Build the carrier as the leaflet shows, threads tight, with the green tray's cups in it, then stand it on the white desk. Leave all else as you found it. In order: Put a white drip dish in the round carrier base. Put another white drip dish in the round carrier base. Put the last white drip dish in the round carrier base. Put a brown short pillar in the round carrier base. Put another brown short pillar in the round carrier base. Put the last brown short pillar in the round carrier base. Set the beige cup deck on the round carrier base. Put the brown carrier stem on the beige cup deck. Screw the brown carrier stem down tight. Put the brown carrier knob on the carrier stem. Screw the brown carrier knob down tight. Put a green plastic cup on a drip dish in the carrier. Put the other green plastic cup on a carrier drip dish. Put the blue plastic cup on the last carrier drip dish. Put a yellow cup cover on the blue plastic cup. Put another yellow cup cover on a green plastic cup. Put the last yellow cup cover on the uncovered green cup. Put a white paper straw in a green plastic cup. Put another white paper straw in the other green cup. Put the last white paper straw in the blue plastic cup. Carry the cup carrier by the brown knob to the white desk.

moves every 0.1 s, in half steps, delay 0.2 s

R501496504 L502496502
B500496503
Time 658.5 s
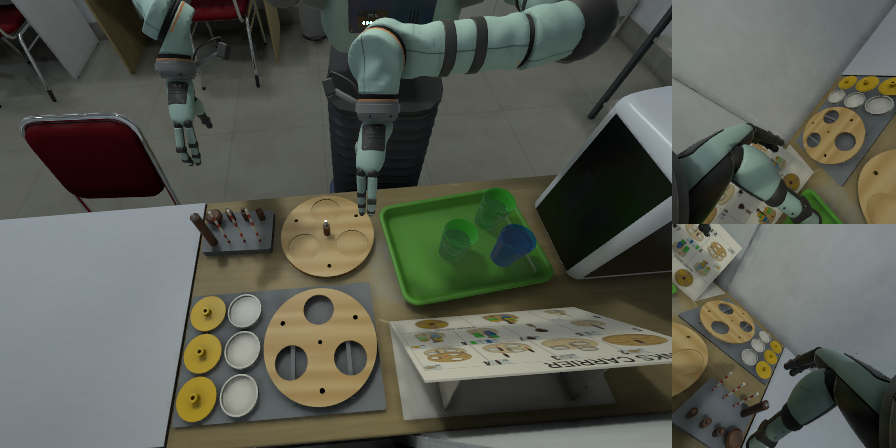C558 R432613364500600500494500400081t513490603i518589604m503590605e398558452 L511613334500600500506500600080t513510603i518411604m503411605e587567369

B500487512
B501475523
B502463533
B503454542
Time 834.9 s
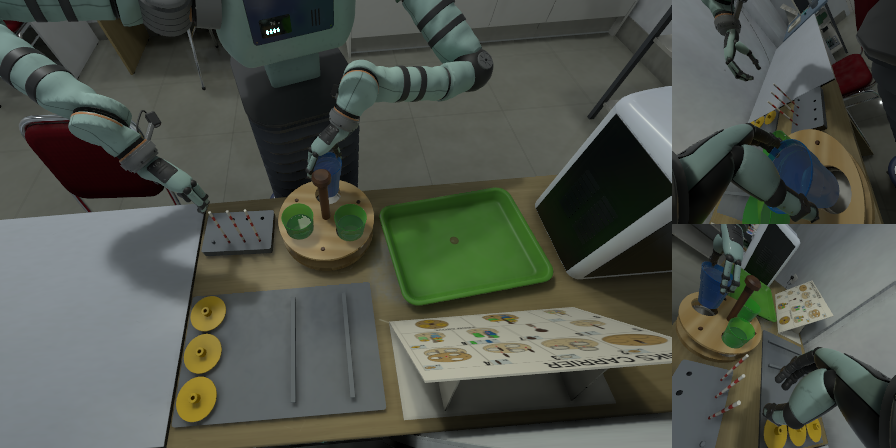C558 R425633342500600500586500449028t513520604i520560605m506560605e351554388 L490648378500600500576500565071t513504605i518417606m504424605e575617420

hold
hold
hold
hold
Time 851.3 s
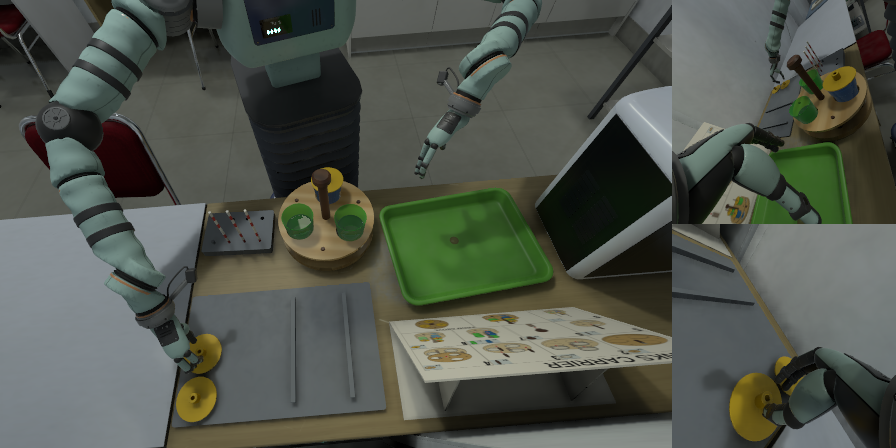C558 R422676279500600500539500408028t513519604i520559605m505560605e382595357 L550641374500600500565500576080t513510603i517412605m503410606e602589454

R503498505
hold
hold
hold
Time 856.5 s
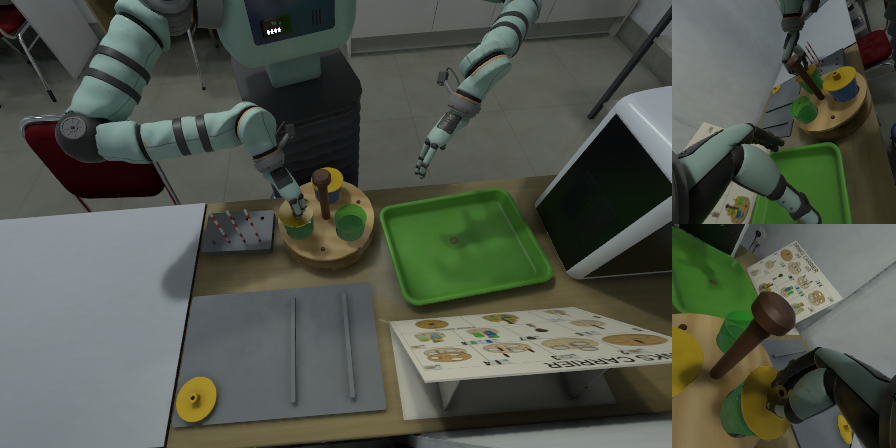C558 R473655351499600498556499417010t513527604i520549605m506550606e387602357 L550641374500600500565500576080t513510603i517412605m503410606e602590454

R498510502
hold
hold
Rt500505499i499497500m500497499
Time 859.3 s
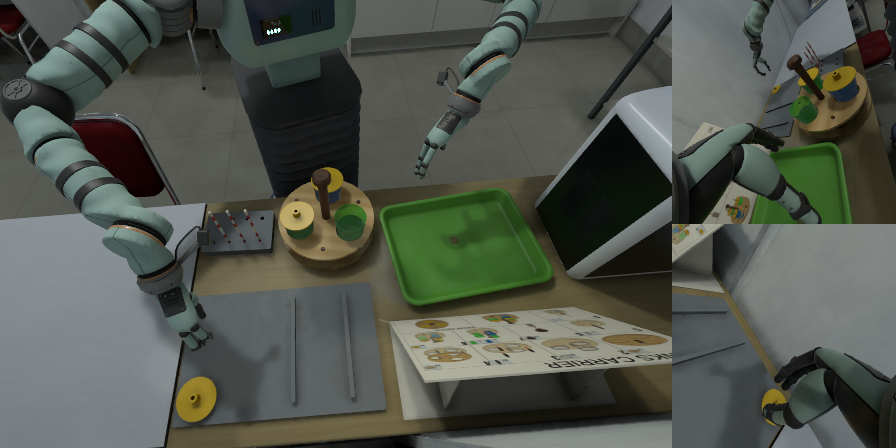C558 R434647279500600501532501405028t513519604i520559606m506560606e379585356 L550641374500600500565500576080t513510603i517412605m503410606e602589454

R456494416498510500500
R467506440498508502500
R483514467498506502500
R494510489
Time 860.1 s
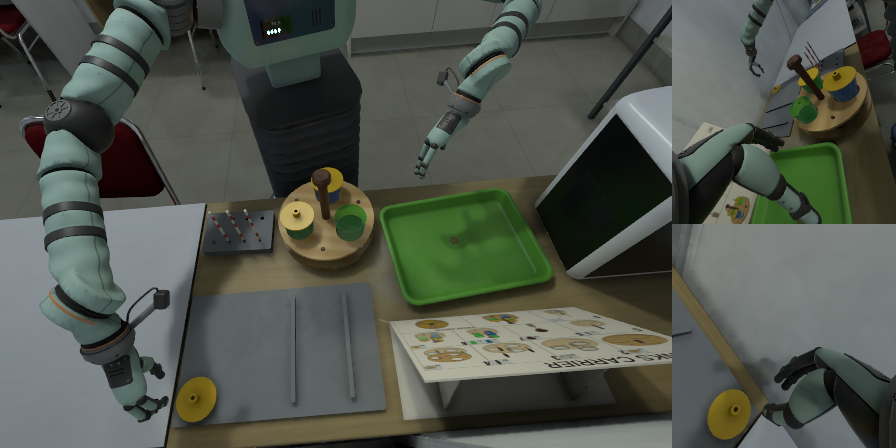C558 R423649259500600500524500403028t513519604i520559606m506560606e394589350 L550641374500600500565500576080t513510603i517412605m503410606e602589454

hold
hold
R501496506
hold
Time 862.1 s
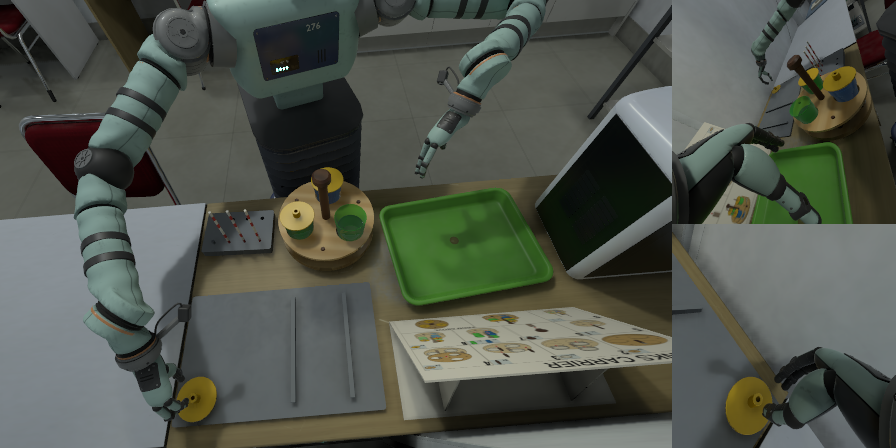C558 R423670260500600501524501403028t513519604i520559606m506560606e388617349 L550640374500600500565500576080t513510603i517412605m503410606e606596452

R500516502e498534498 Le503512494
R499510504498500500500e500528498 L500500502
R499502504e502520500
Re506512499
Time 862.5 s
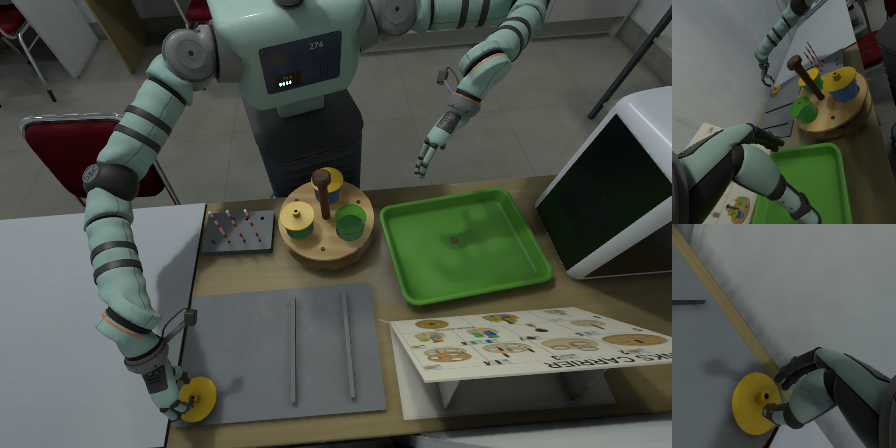C558 R423674260500600500524500403028t513519604i520559606m506560606e385624349 L550640374500600500565500576080t513510603i517412605m503410606e607597452

R500498502
hold
hold
R501516496
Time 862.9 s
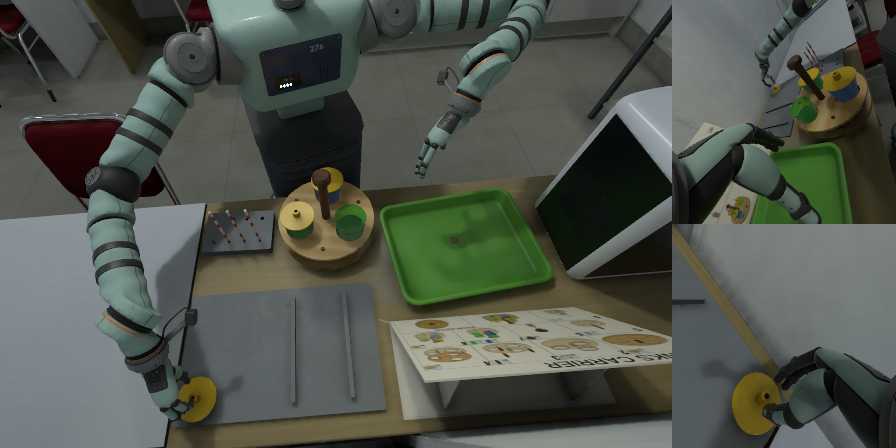C558 R423674260500600500524500403028t513519604i520559606m506560606e386626349 L550640374500600500565500576080t513510603i517412605m503410606e607597452

R502534490
R501540492
R500536498t500503500i500496500m500496500
R500520502t500505500i500493500m500494500
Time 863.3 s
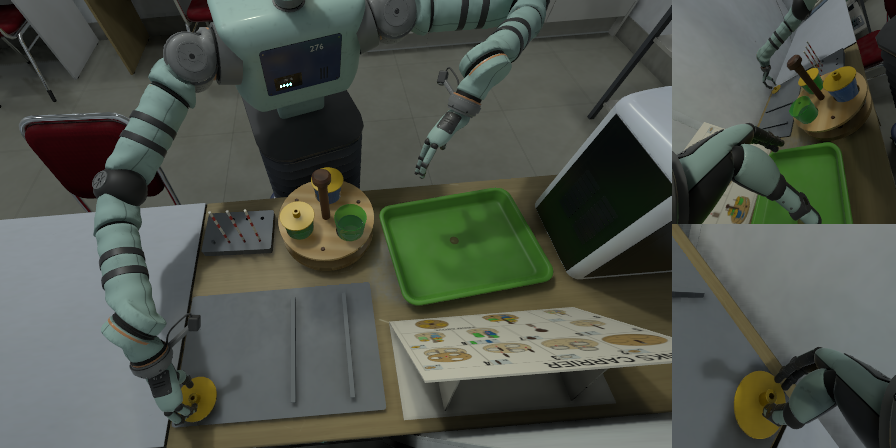C558 R424680258500600500524500403028t513519604i520559606m506560606e389628348 L550641374500600500565500576080t513510603i517412605m503410606e607598452

R499506504t500505500m500494500
Rt500504500i500493499m500494499
Rt500504500i500493499m500494499
Rt499504500i500494500m500494500
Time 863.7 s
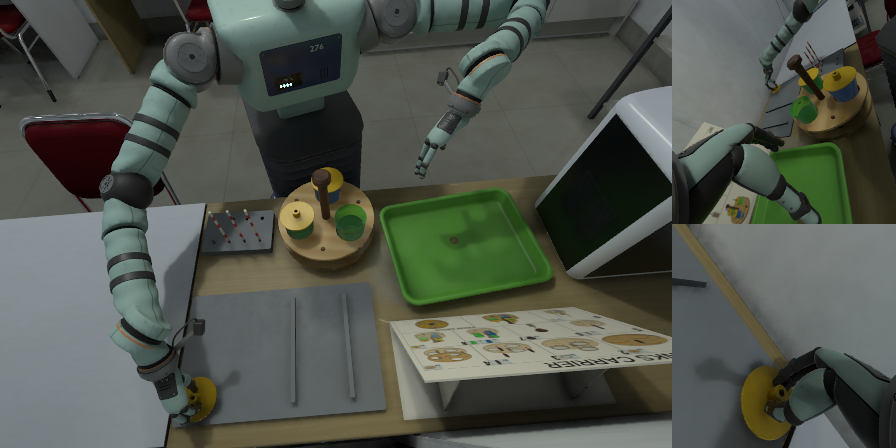C558 R424683258500600500524500403015t513524604i520552606m506553606e390630348 L550641374500600500565500576080t513510603i517412605m503410606e607598452

Rt500499500i499500500m500495500
Rt500504499i499499499m500499499
Rt501509497i499497498m500498498
Rt501510497
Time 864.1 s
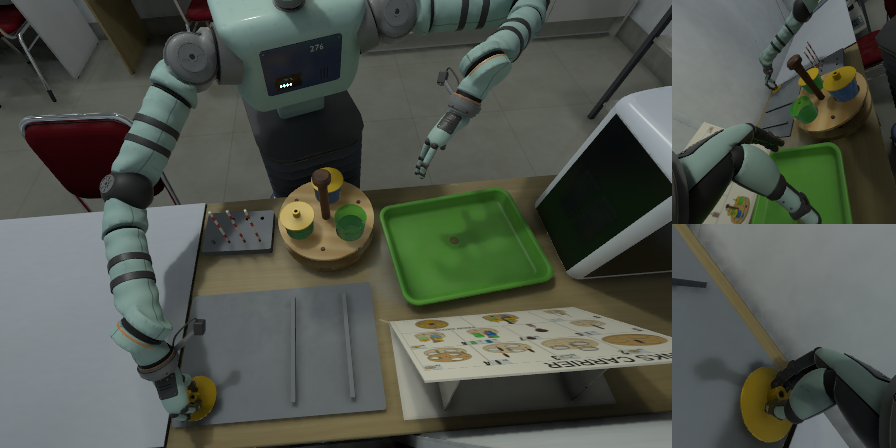C558 R424683258500600500524500403013t513524605i520549605m506549606e390630348 L550641374500600500565500576080t513510603i517412605m503410606e607598452

R500494502i499496499
R503480507500496500500m499497498
R510466516500490500500i499495499m499496498
R523462532500480500500
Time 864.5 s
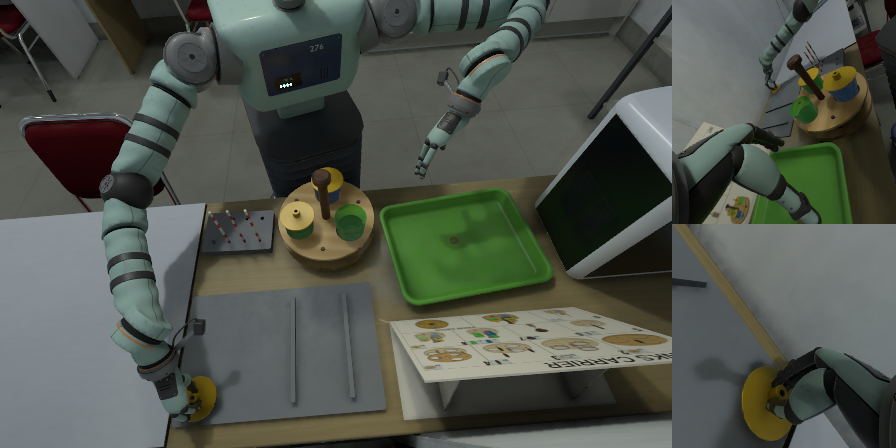C558 R424682258500600500526500403011t513527604i520550605m506550605e390629348 L550641374500600500565500576080t513510603i517412605m503410606e607598452

R539466548500472498500t500508498
R546470556500466498500t500509498i499495498m500496499
R546476558500464500500t500510497i499494498m500495498
R548478558500464500500
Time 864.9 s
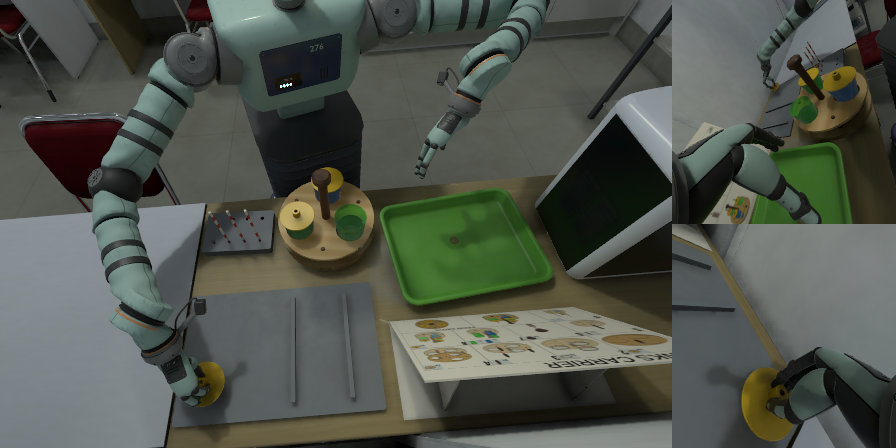C558 R430676266500600500541500409010t513527604i520549606m505550605e385628350 L550641374500600500565500576080t513510603i517412605m503410606e607598452

R548476558502464498500
R550476558502464498500
R550476558502462500500
R549474560502462500500
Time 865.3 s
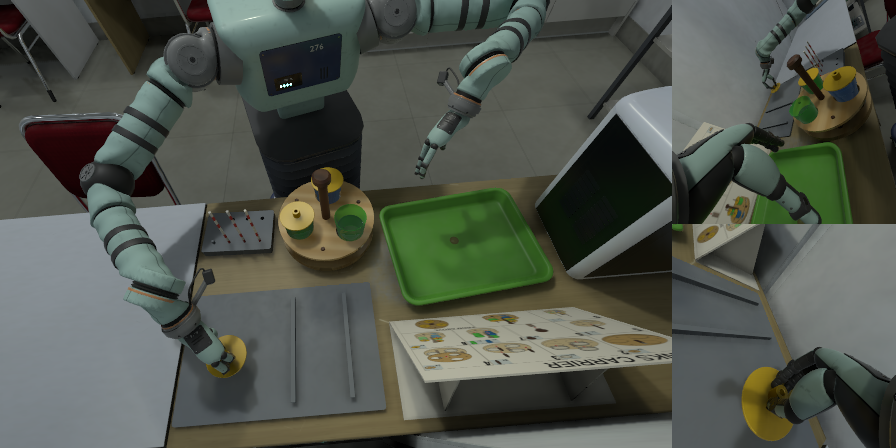C558 R441671278500600500564500423010t513527604i521549605m505550605e380627353 L550641374500600500565500576080t513510603i517412605m503410606e607598452

R549474560500464498500
R550476558500464498500
R550476558502464498500
R549476560502464498500
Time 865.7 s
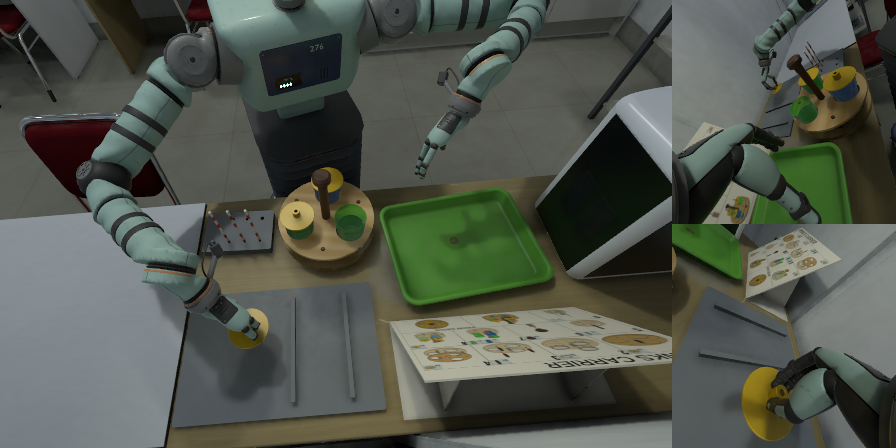C558 R453666292500600499585500447010t513527604i521549605m505550605e379626353 L550641374500600500565500576080t513510603i517412605m503410606e607598452

R551474560502464500500
R552474559502464500500
R549476560500464498500
R549476560500464498500
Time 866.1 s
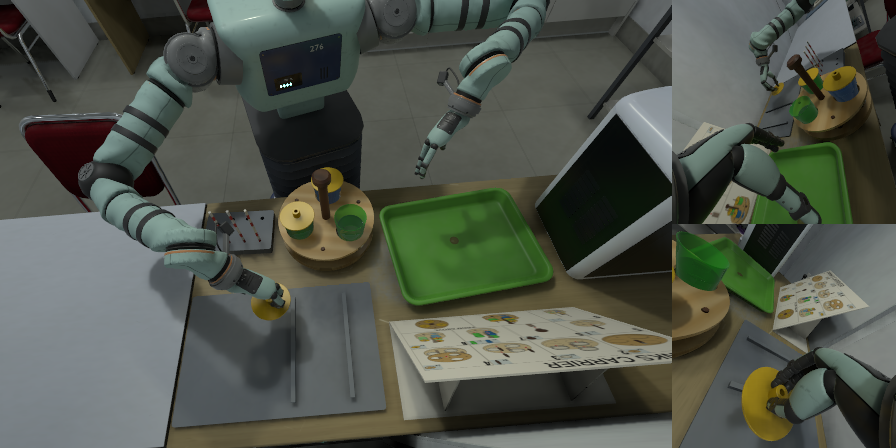C558 R465661305499600500596501471010t513527604i521549605m505550605e382625351 L550641374500600500565500576080t513510603i517412605m503410606e607598452

R549476560502464500500
R550476558502464500500
R552476559500464498500
R549478560500464498500
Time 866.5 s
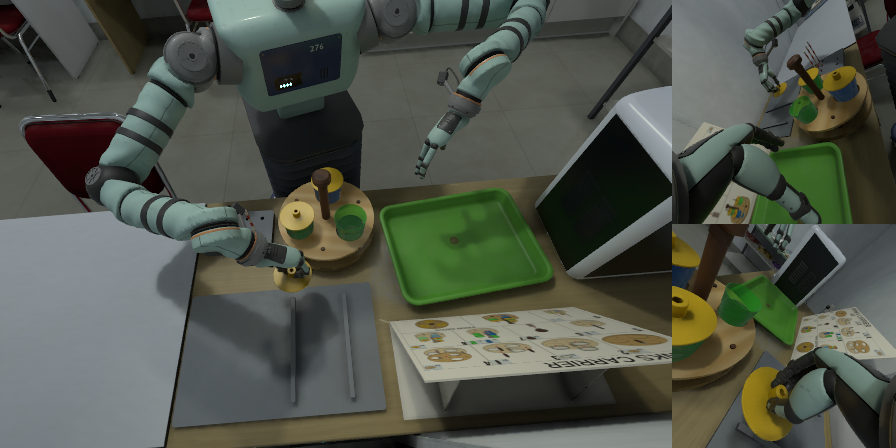C558 R476656318500600500600500498010t513527604i521549605m505550605e388625347 L550641374500600500565500576080t513510603i517412605m503410606e607598452

R547480560502464500500
R549482560502464500500
R549482560500464500500
R549484560500464500500
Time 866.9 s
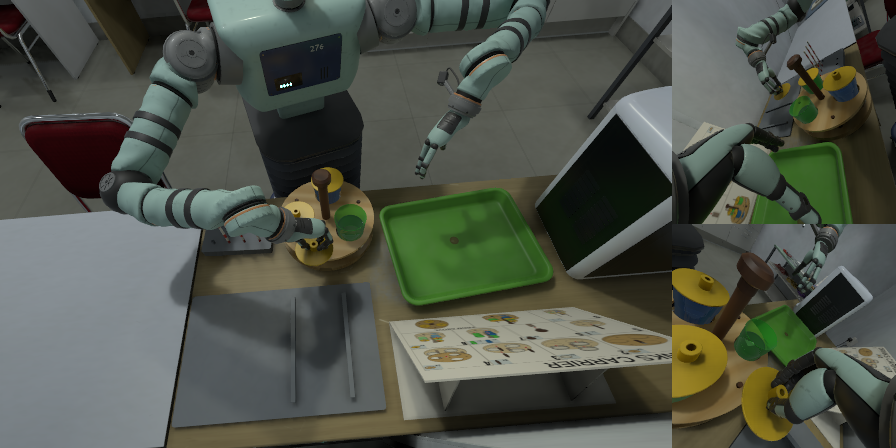C558 R487653331500600500597500526010t513527604i521549605m505550605e398624343 L550641374500600500565500576080t513510603i517412605m503410606e607598452

R548486558502464498500
R548490558500466498500
R546496558500468500500
R533506546500474500500
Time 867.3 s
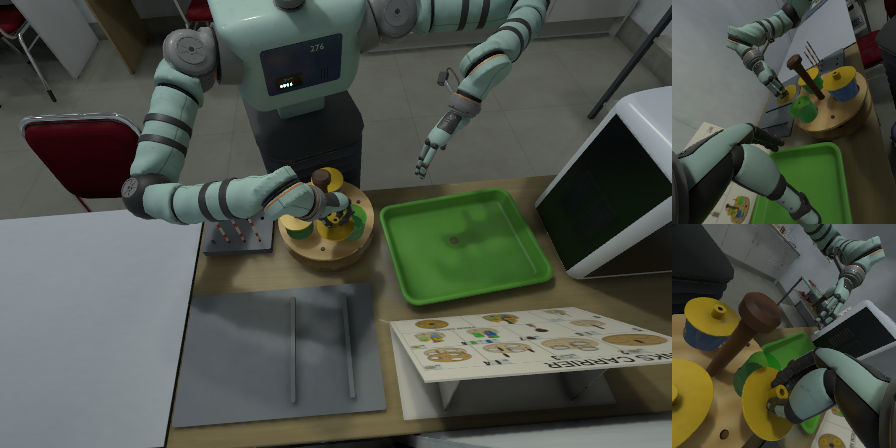C558 R498650343500600500586500551010t513527604i521549605m505550605e410624340 L550641374500600500565500576080t513510603i517412605m503410606e607598452

R522512530500482498500
R508508513
R499502504500498500500 L496496501
hold
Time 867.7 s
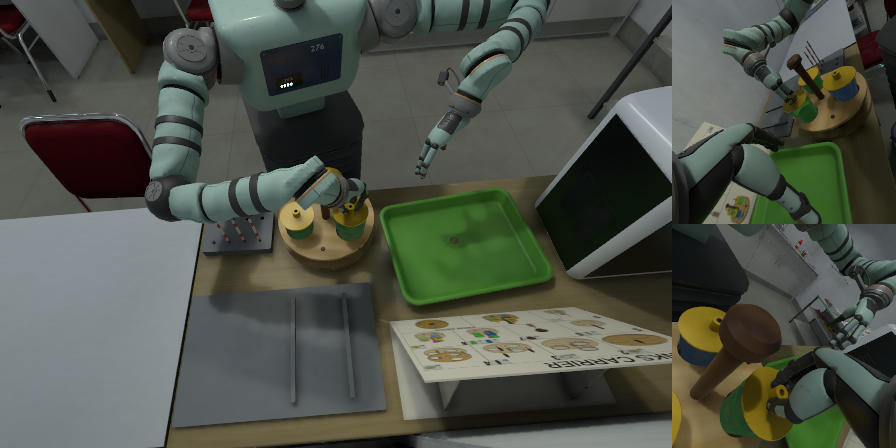C558 R504652350500600500578500563010t513527604i521549605m505550605e417625340 L551641374500600500565500576080t513510603i517412605m503410606e607598452

hold
hold
hold
hold
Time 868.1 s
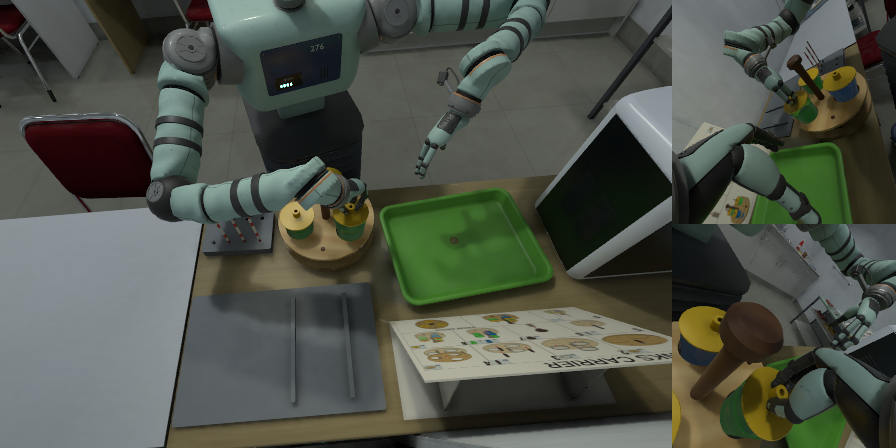C558 R504653350500600500577500563010t513527604i521549605m505550605e418626340 L550641374500600500565500576080t513510603i517412605m503410606e607598452

R494496499
hold
hold
R498498502
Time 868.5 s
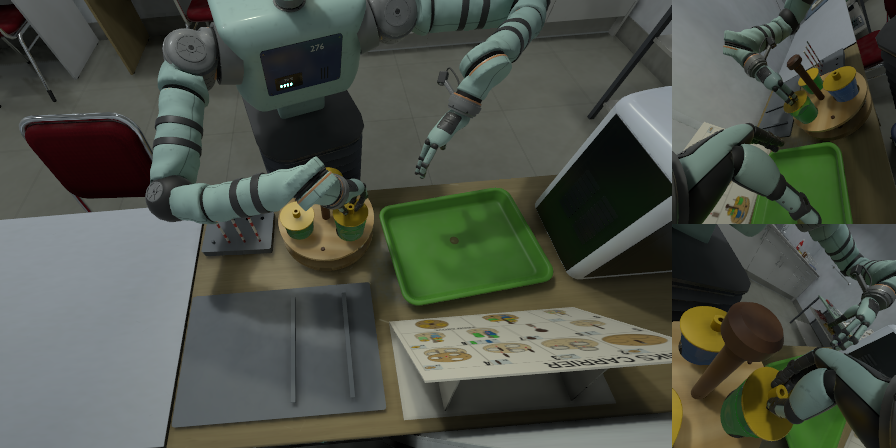C558 R504653350500600500578500563010t513527604i521549605m505550605e417625340 L550641374500600500565500576080t513510603i517412605m503410606e607598452

hold
R498504502502500500500
R499514504504500499500
R499522504504500499500
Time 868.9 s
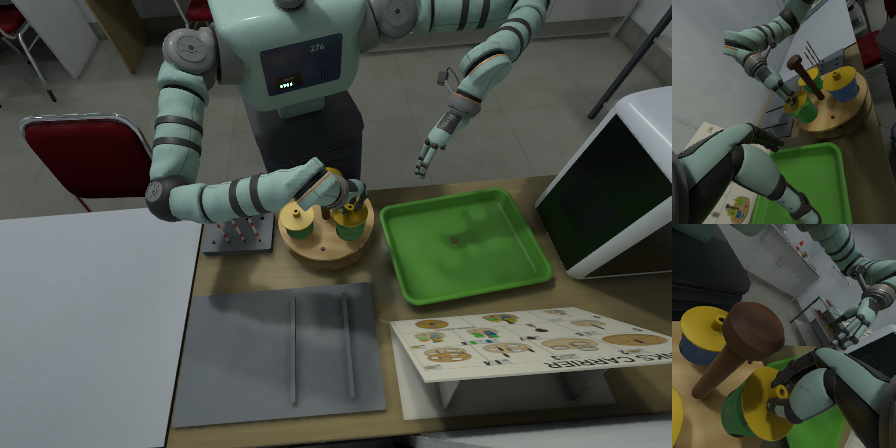C558 R504653350500600501578500563010t513527604i521549605m505550605e417626340 L550641374500600500565500576080t513510603i517412605m503410606e607598452

R498522502
R498516502t500509498i498494498
hold
R498502502
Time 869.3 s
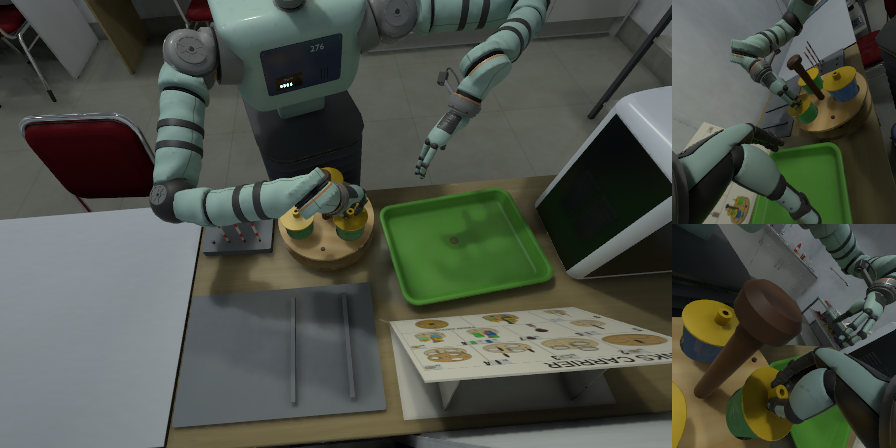C558 R504658350500600503578498563010t513527604i521548605m505550605e417629342 L550641374500600500565500576080t513510603i517412605m503410606e607598452

hold
hold
Rt500505499i499497499m500498499
R498500500t499500500i500499500m500499500
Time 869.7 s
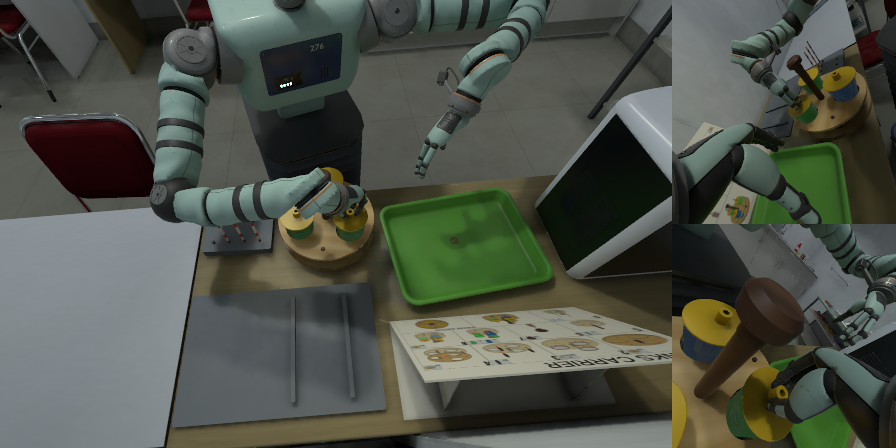C558 R504658350500600502578498563010t513527604i520548605m505550605e417629342 L550641374500600500565500576080t513510603i517412605m503410606e607598452

Rt500499500i500501500m500501500
Rt500498500i500502500m500502500
Rt500498500i500502500m500503500
R498498502t500497500i500503500m500503500
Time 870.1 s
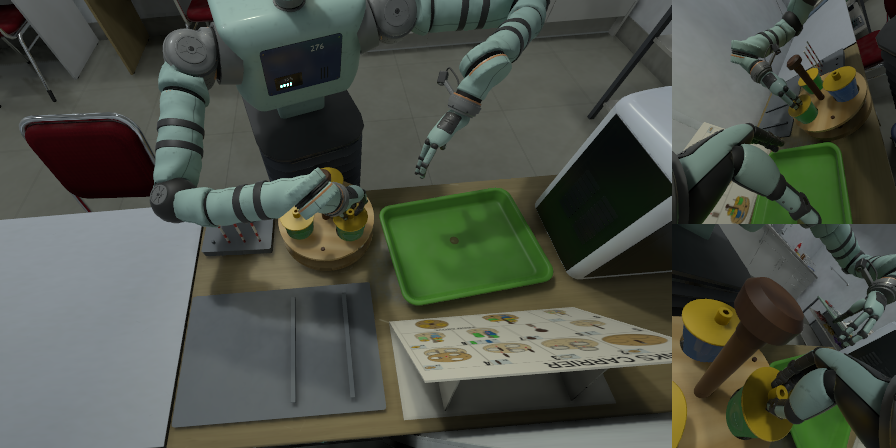C558 R504658350500600503578498563012t513526604i520550606m505551605e417629342 L550641374500600500565500576080t513510603i517412605m503410606e607598452

R498482502t500491500i500510499m500507500
R498468502t500490500
R498474502t500496500i500506500m500505500
hold
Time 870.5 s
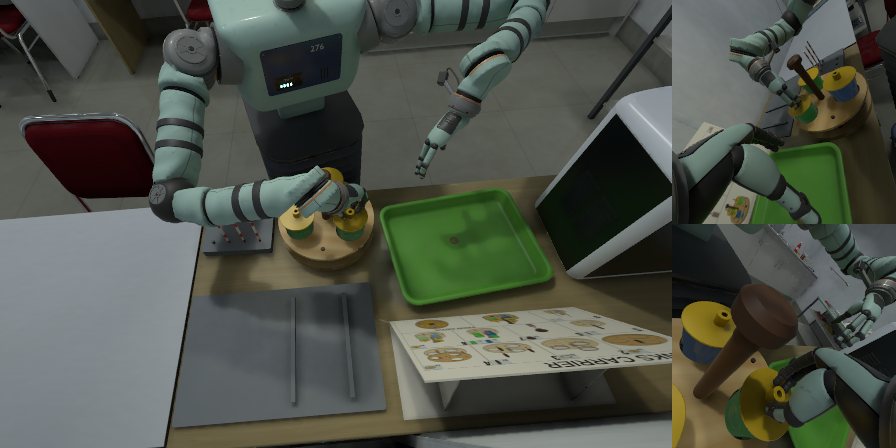C558 R504655350500600502578498563027t513518604i520558605m505557605e417627341 L550641374499600500565500576080t513510603i517412605m503410606e607598452

Rt500502500
hold
hold
R498498502 L498498502
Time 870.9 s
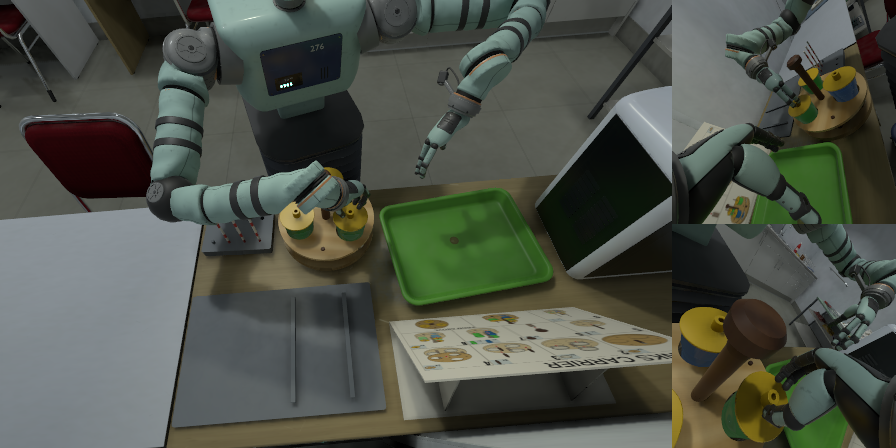C558 R504654350500600503578498563029t513519604i520560605m505560605e417626341 L550641374500600500565500576080t513510603i517412605m503410606e607598452

R498500502
Re504502511 L498498502e498500498
Re504498515 Le498498498
Re504492515 Le498498498
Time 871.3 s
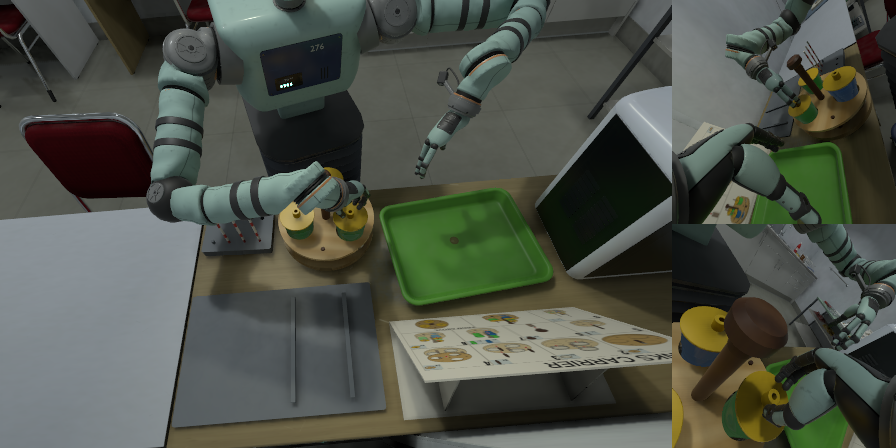C558 R504654350500600502578498563028t513519604i520560605m505560605e417627341 L550641374499600500565500576080t513510603i517412605m503410606e607597452

Re502490514 L498500502e496500497
R498500500500500500500e504486517 Le496496499
Re503486519 Le496496499
Re503484519 Le494494499
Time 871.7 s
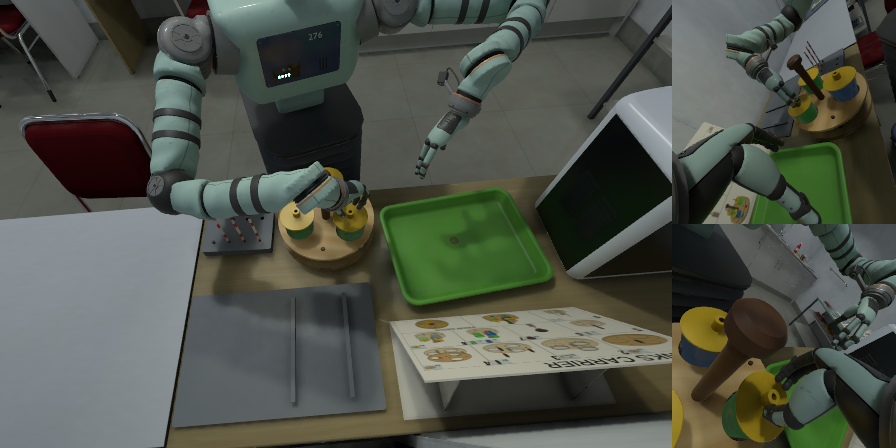C558 R504654350500600503578498563028t513519604i520560605m505560605e417625344 L550641374499600500565500576080t513510603i517412605m503410606e606596452

Re503482521 Le494494501
Re505480523 L498498502e492492501
Re506478525 Le491490503
Re506478525 Le490490502
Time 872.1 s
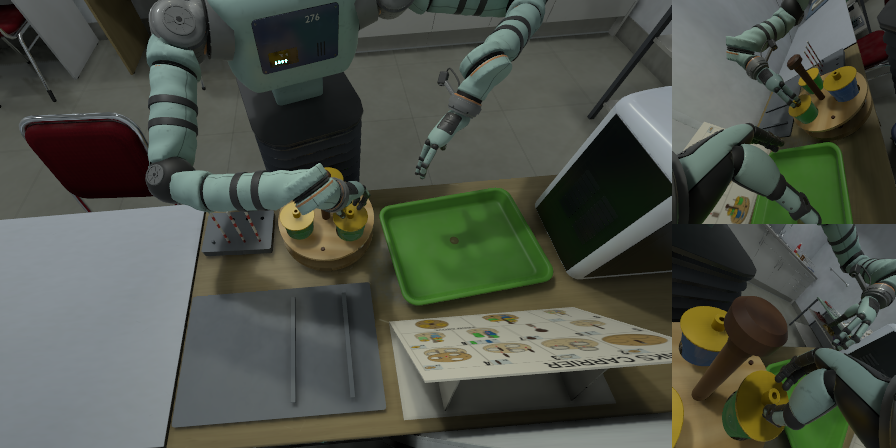C558 R504654350500600503577498563028t513519604i520560605m505560605e418620349 L550641374499600500565500576080t513510603i517412605m503410606e605594453

Re507476523 Le490490502
Re507476523 Le490490502
Re509476524 Le490488502
Re509474522 Le490488502
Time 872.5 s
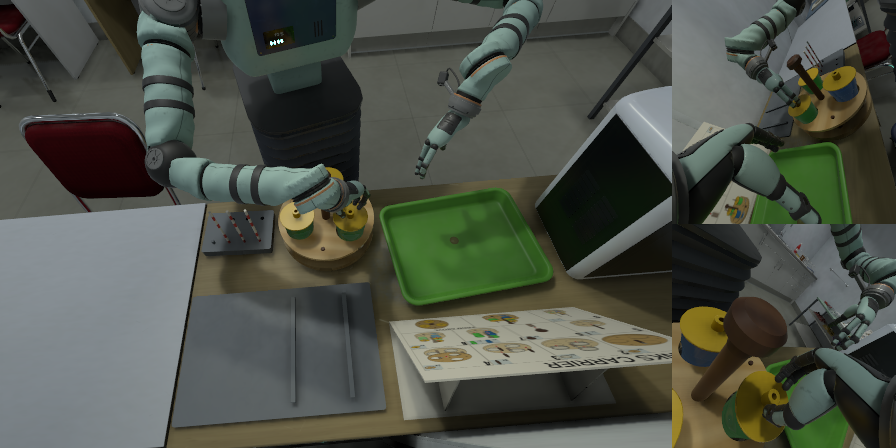C558 R504654350500600503577498563028t513519604i520560605m505560605e419616353 L550641374499600500565500576080t513510603i517412605m503410606e603591454

Re509474522 Le488488502
Re511474522 Le488488502
R498496502e513472522 Le488486502
Re513472522 Le488484502
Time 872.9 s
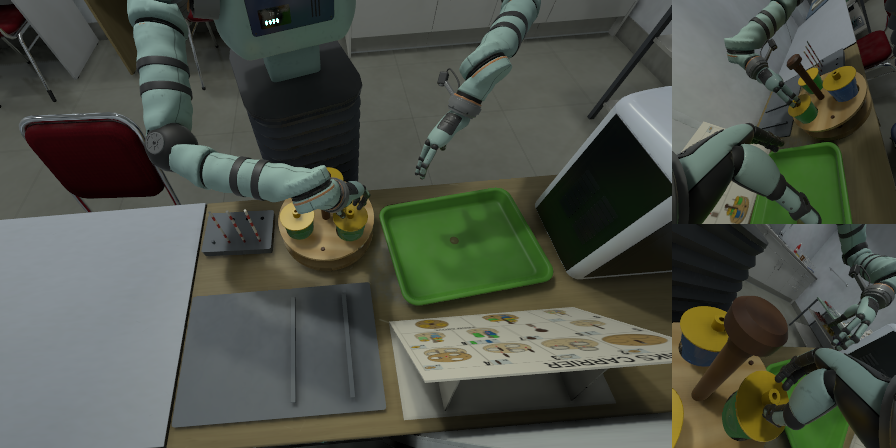C558 R504654350500600503577498563028t513519604i520560605m505560605e421609359 L550641374499600500565500576080t513510603i517412605m503410606e600588455

Re513470520 Le488484502
Re515470521 Le488486502
Re515470521 L498496502e486484502
R498496502e517468519 Le486484502
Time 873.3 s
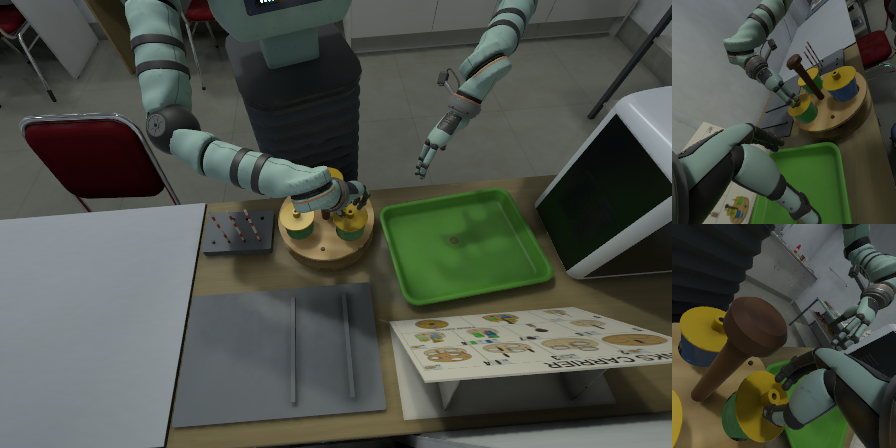C558 R504654350500600503577498563028t513519604i520560605m505560605e423602364 L550641374499600500565500576080t513510603i517412605m503410606e597584455

Re519468519 Le486484500
Re518472517 L498496502e488484500
Re514476512 Le490488500
Re513482508 Le492492499
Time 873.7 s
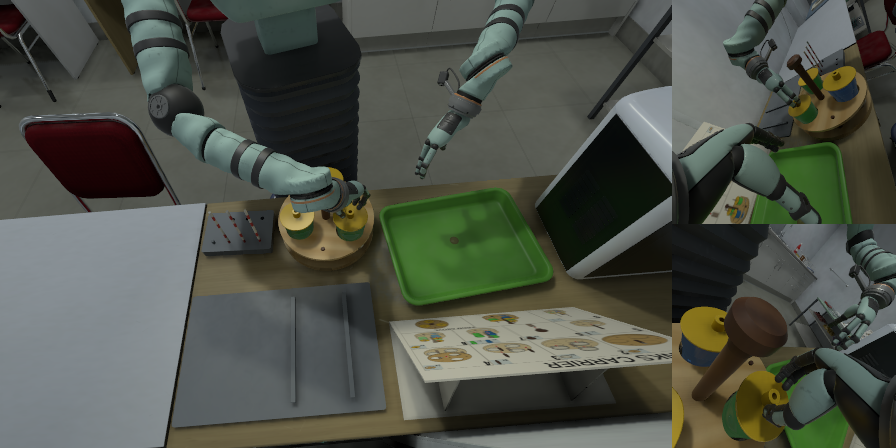C558 R504654350500600503577498563028t513519604i520560605m505560605e426597367 L550641374499600500565500576080t513510603i517412605m503410606e595581456

Re511484508 Le494492499
R498494502
Re507488505 Le496494499
L498494502
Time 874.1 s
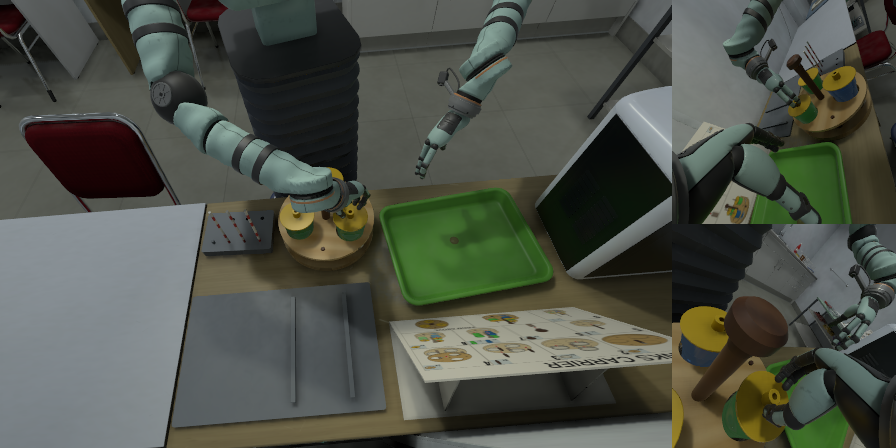C558 R504654350500600503577498563028t513519604i520560605m505560605e429592370 L550641374499600500565500576080t513510603i517412605m503410606e593578456

hold
hold
hold
hold
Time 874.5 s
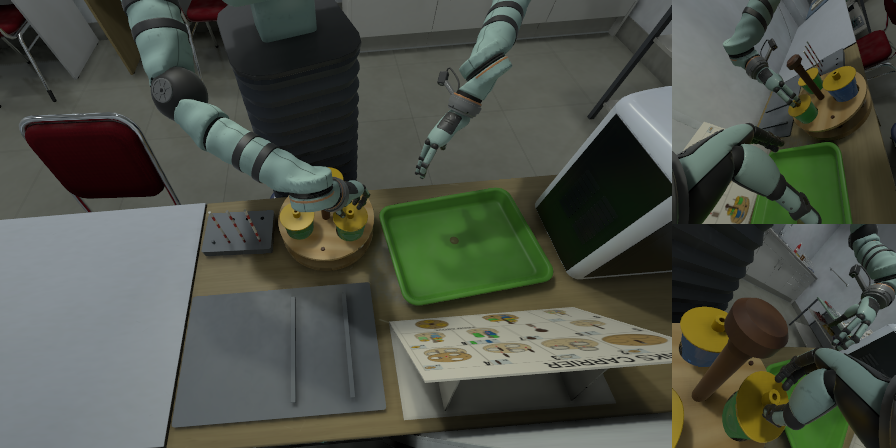C558 R504654350500600503577498563028t513519604i520560605m505560605e429591370 L550641374499600500565500576080t513510603i517412605m503410606e593578456

R494494499
R479486491500504500500t500504500i500495500m500495500
R459478480500508500500
R436472470500512498500t500504500i500495500 L496496501
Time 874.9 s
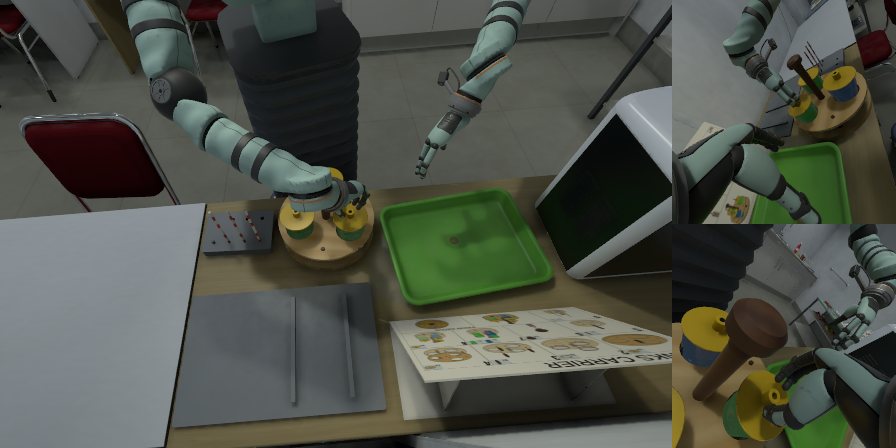C558 R503653350500600503578498563028t513519604i520560605m505560605e429591370 L551641374499600500565500576080t513510603i517412605m503410606e593578456

R416468467503514496500t500502500i500499500m500499500
R405472473503514496500t500506499i499497499m500498499
R399478485503514496500t500499500i500499500m501500500
R399482499503514494500t500503500i500498500m500498500
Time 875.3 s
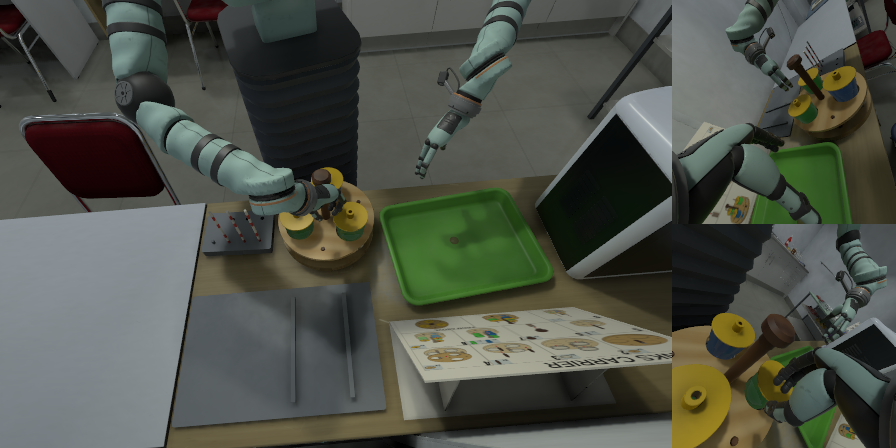C558 R486647343502600503584497554018t513524604i520554605m505555605e409591368 L550641374499600500565500576080t513510603i517412605m503410606e593578456

R397484511503514492500t500499501i500501501m500500501
R398484517503514492500t500503500i500499500m500499500
R400486521505512495500t500499500i500501500m500501500
R406486520505512495500
